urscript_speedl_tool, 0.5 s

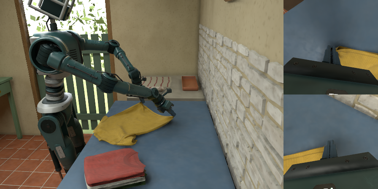R 168 594 1353, 61 75 26, 56 -17 -81, 0. L -19 591 1589, 24 97 10, 61 -7 -79, 4. Base. Camera 1449, -1 32 95, 100 4 0

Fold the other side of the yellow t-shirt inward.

speedl(in_tool([0.000, 0.000, 0.000, 0.00, 0.00, 0.00]), a=5) # right
rq_move(254) # right
speedl(in_tool([0.000, 0.000, 0.000, 0.00, 0.00, 0.00]), a=5) # left
rq_move(241) # left
set_base([0.011, 0.005, 0.000])
